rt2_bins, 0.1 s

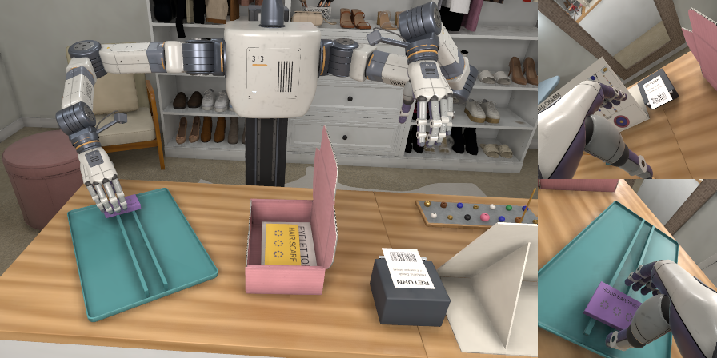R 421 -428 57, -7 14 -99, 90 43 0, 76, tips 15 0 125, 21 92 126, 4 91 126, -13 92 121, -28 93 108. L 560 260 304, 0 0 -100, -100 0 0, 96, tips 15 12 123, 21 -106 124, 4 -106 125, -13 -107 122, -28 -104 102. Base. Camera 1300 -114 629, -86 8 -51, 8 100 2

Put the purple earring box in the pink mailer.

0 128 128 124 128 128 128 62 128 128 128 128 128 128 128 127 128 128 128 128 128 128 128 128 128 128 128 128 128 0 128 128 128 128 128 128 128 128 128 128 128 128 128 128 128 128 128 128
